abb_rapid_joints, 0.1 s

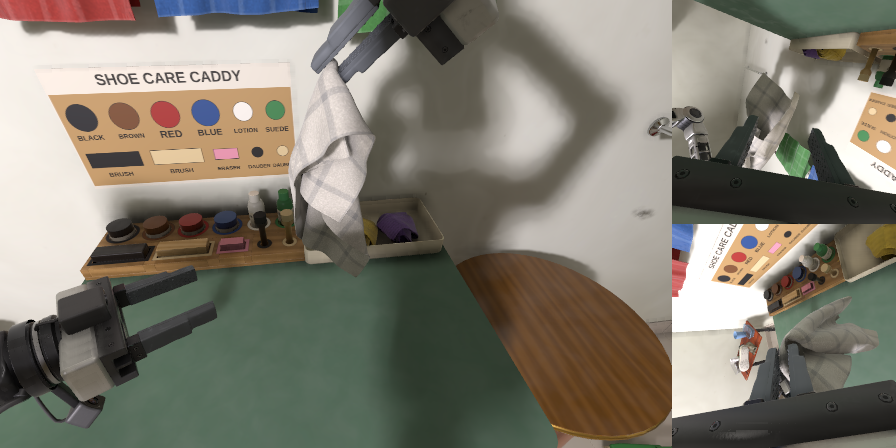R joints 103 44 -61 110 -83 78 84, 440 -68 1203, 45 57 -69, -3 -76 -65, 12. L joints 86 72 -117 125 -126 -21 14, 403 104 972, 44 -89 -7, 90 45 -1, 60. Torso joints 377. Base. Head -10 37. Camera 125 -15 1264, 79 -14 -60, -17 -98 0
T_ROB_R: MoveAbsJ [102.7,44.1,-60.7,110.2,-82.8,77.8,84.4], vmax, fine, tool0;
T_ROB_R: g_MoveTo 11.7;
T_ROB_L: MoveAbsJ [85.6,72.0,-117.4,125.3,-126.0,-20.9,14.3], vmax, fine, tool0;
T_ROB_L: g_MoveTo 60.0;
Set_torso [377.0];
Set_base [0.0,0.0,0.0];
Set_head [-10.0,37.0];

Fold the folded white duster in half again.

T_ROB_R: MoveAbsJ [104.9,42.7,-58.7,106.4,-80.3,78.9,84.1], vmax, fine, tool0;
T_ROB_R: g_MoveTo 9.5;
T_ROB_L: MoveAbsJ [83.8,68.5,-117.2,121.7,-127.1,-27.2,14.8], vmax, fine, tool0;
